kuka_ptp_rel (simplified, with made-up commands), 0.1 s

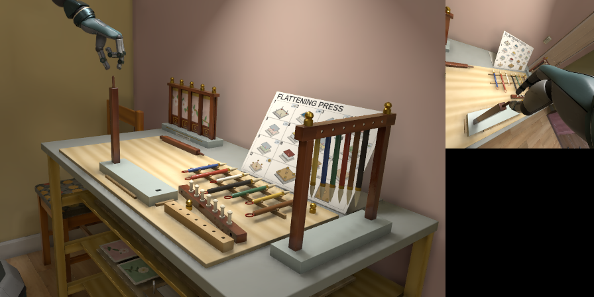R joints -45 28 79 30 0, 530 492 344, 8 8 -99, 71 70 11, 10, tips 15 30 124, 15 65 126, 7 44 73. Torso joints 623. Base. Camera 1734 3 462, -77 58 -28, 59 80 5

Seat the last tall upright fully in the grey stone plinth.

PTP_REL {A1 0.00, A2 -0.04, A3 -0.07, A4 0.11, A5 0.00}
